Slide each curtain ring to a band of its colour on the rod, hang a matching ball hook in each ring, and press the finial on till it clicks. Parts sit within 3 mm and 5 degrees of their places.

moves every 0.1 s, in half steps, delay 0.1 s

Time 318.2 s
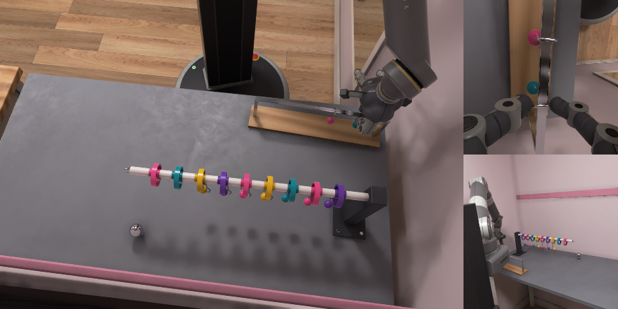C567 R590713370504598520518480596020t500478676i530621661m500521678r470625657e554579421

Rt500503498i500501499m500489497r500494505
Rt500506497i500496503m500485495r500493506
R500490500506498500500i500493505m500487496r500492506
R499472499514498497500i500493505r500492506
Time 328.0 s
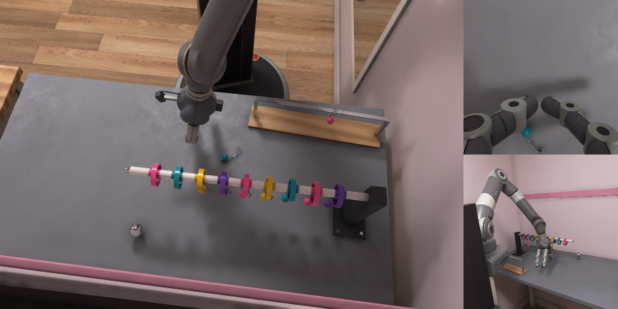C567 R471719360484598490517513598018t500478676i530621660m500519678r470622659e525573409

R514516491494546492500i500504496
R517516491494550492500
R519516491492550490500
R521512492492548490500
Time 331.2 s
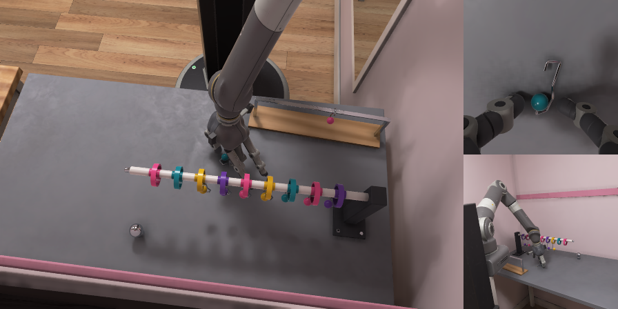C567 R492737350494598482572491431038t500469676i530625657m500529678r470624657e534587402

Rt500504500m500495500
hold
Rt500504500m500495500
Rt500504500m500495500
Rt500504500m500495500
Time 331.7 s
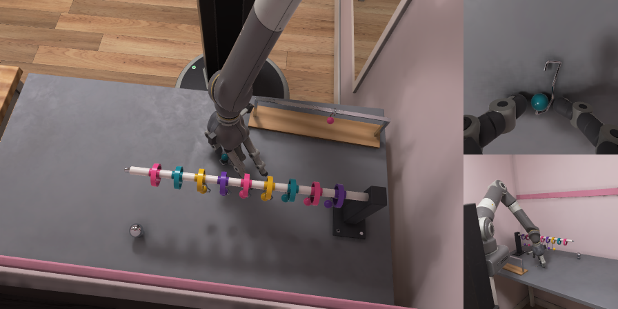C567 R492737350494598482572491431030t500472676i530625657m500525678r470624657e533587402

Rt500504500m500495500
Rt500504500m500495500
Rt500504500m500495500
Rt500504500m500495500
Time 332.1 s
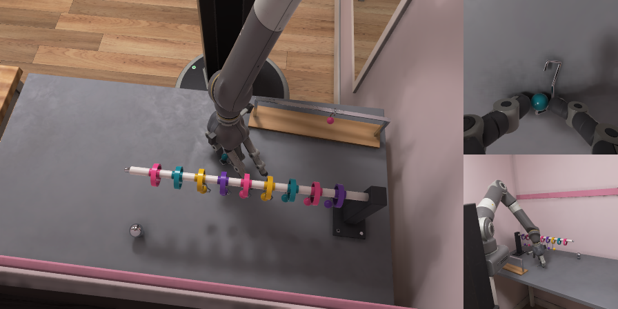C567 R492737350494598482572491431020t500476676i530625657m500519678r470624657e533587402

Rt500501500m500498499
Rt500503499i500497503m500494497r500498502
Rt500506498i500493506m500490496r500493506
R497486500t500507497i500493506m500488495
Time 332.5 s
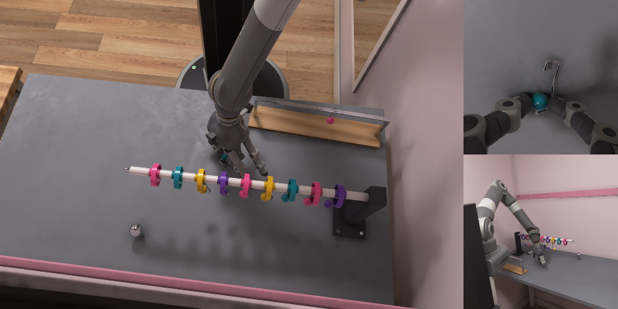C567 R492737350494598482572491431017t500477676i530625657m500518678r470624657e533587402

R494460503501498499500t500508497i500492506m500488496r500492506
R482458511506490497500i500492506m500489496r500492506
R460480523511474497500i500492506r500492506
R440498513508462497500i500492505r500492505
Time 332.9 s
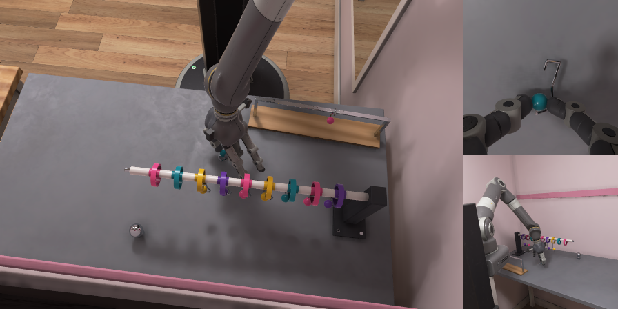C567 R491731351496598483574492433015t500478675i530615665m500517678r470615665e533583405

R431502483497458500500i500492505r500492505
R432500471490454502500i500492505r500492505
R432496473490454502500i500492505r500492505
R436494485493458502500i500493504r500493504
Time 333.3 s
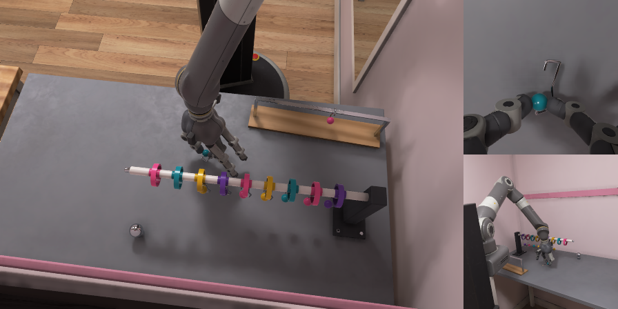C567 R475731349502598482593492465015t500478675i530604672m500517678r470604672e515583399

R445494501497462500500
R462502509501472499500
R480520507501486499500
R493532502i500498501r500499500
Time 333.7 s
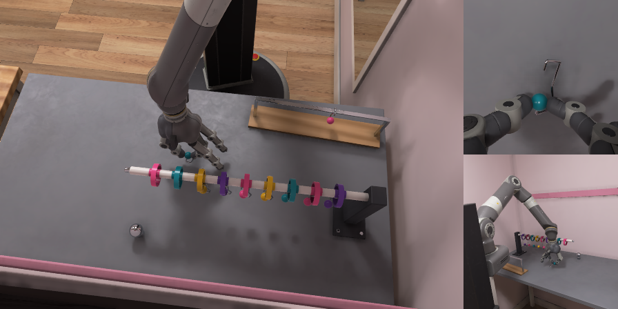C567 R464731349507598482599491489015t500478675i530599675m500517678r470599675e505585397

R499532501
R499522501r500498500
R501510501r500497501
hold
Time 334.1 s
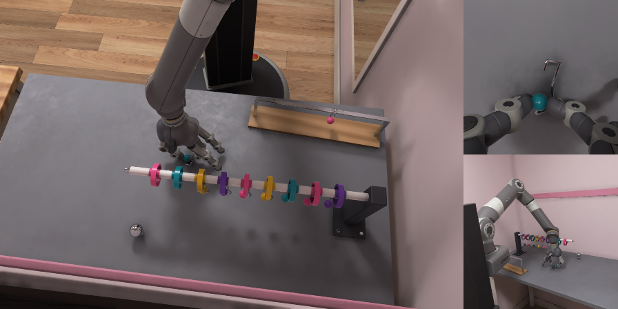C567 R464737349507598482599491490015t500478675i530597676m500517678r470597675e504588395

hold
hold
Rt500504499m500494498
Rt500499500m500499500
Rt500498500m500501500
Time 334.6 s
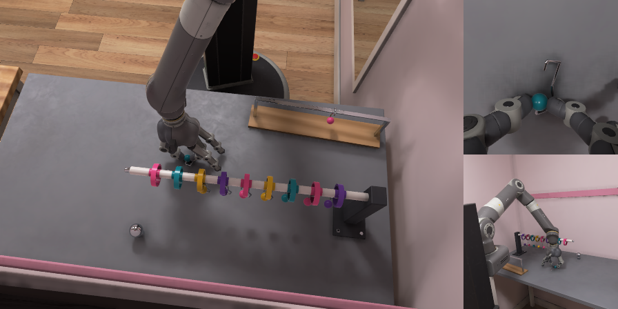C567 R464737349507598482599491490016t500478676i530597676m500517678r470595676e504588395

Rt500497500m500503500
Rt500497500m500504500
Rt500492500i500508496m500510500r500509496
Rt500493500i500516491m500510500r500519490
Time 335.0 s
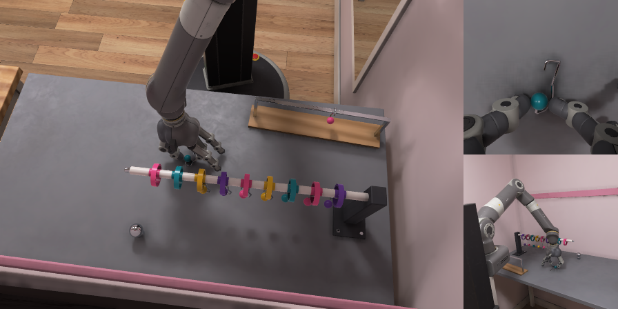C567 R464737349507598482599491490025t500473676i530599675m500522678r470597675e504588395

Ri500520487r500522486
Ri500515489r500518487
Ri500510492r500511491
Ri500509492r500507494
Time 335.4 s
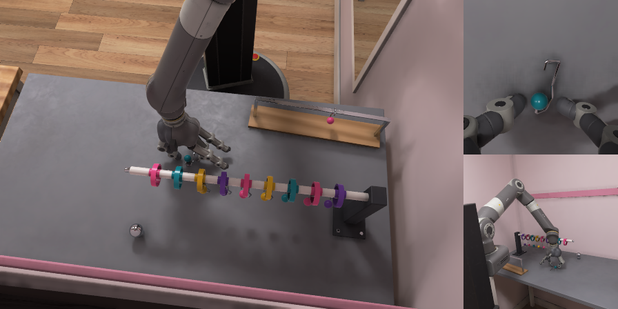C567 R464737349507598482599491490038t500468676i530616665m500529678r470619662e504588395

Ri500508493r500504497
R500496500r500503498
R500492500
R500480500i500504496
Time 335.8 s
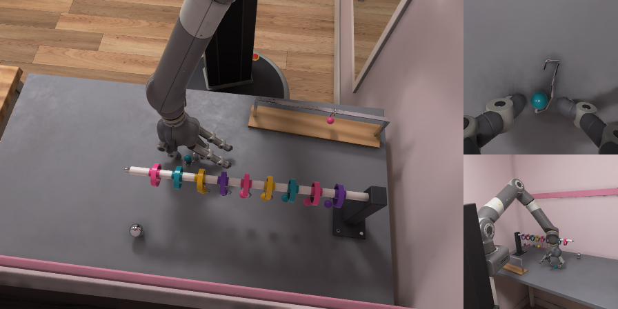C567 R464736349507598482599491489038t500468676i530622660m500529678r470625657e504588395

R499464501
R499452501
R500450500i500504496
R501462499
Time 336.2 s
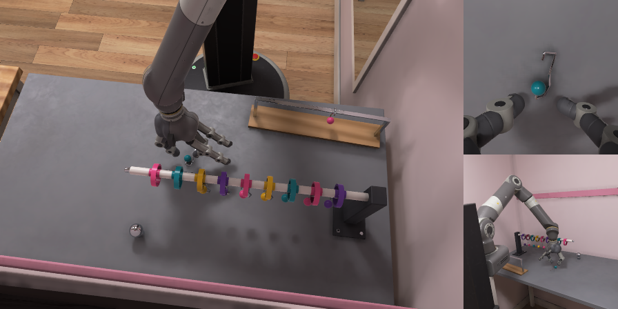C567 R464727349507598481599491490038t500468676i530622660m500529678r470624658e507581399

hold
R500498500
hold
hold
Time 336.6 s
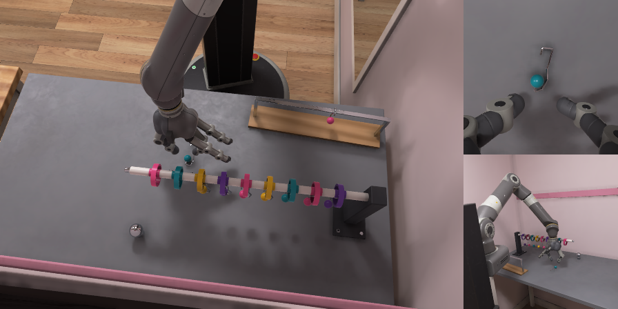C567 R464725349507598482599491490038t500468676i530622660m500529678r470624658e507580400

R496480504493494499500
R489458509486488495500
R484438515477484493500
R484430518471480490500
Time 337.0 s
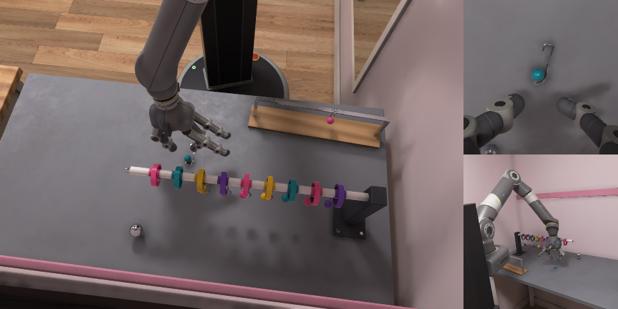C567 R463718350510596475599488496038t500468676i530622660m500530678r470624658e504575403

R485428519467476489500
R485436516464472489500
R491460513464470492500
R498494511467470494500
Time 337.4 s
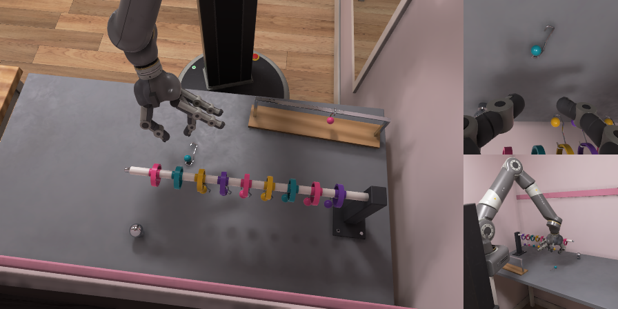C567 R459703354524586454597483519038t500468676i530622660m500530678r470624658e490562415

R502544507469476499500
R502588507472484498500
R502606507476492497500
R500602508481500497500
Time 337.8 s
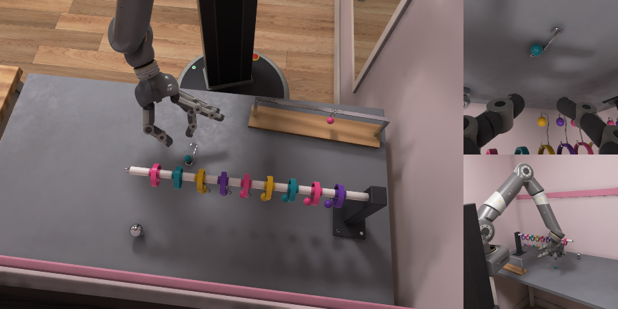C567 R460715355533574441592488537038t500468676i530622660m500530678r470624658e476571411

R500586508486504498500
R500564506490502496500
R500536503494502497500e485540484
R500512503e502512491
